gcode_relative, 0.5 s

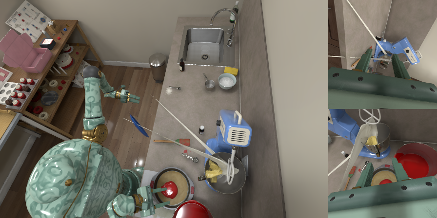R 461 13 1266, 75 34 -57, 41 -91 0, 46. L 141 574 1114, 95 -2 -32, 32 -1 95, 49. Base. Camera 557 25 2130, -19 44 -88, 98 19 -12

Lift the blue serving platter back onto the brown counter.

T2 G91 G1 X-67.3 Y-0.3 Z-79.7 A0.2 B9.7 C0.0 S26.4
